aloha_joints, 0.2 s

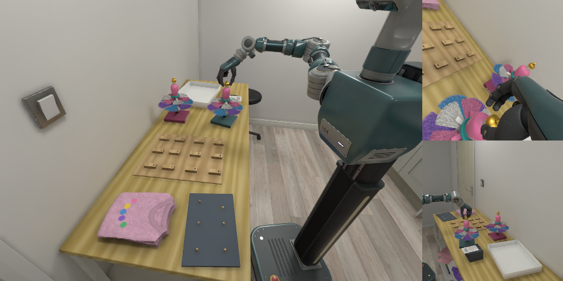R joints 76 118 -76 96 116 -57 -34, 319 -590 254, 2 0 -100, 99 12 2, 30, tips 14 23 124, 24 68 125, 6 69 125, -10 40 66, -22 40 59. Torso joints 706. Base. Camera 526 435 634, -10 -79 -60, -99 11 2
[1.324, 2.058, -1.333, 1.668, 2.030, -0.999, -0.597, 0.31, 0.014, 0.023, 0.124, 0.024, 0.068, 0.125, 0.006, 0.069, 0.125, -0.010, 0.040, 0.066, -0.022, 0.040, 0.059, 0.706, 0.000, 0.000, 0.000]

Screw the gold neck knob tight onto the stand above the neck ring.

[1.367, 2.073, -1.361, 1.629, 2.102, -1.081, -0.767, 0.29, 0.017, 0.025, 0.124, 0.024, 0.068, 0.125, 0.006, 0.068, 0.125, -0.010, 0.040, 0.066, -0.022, 0.040, 0.059, 0.706, 0.000, 0.000, 0.001]
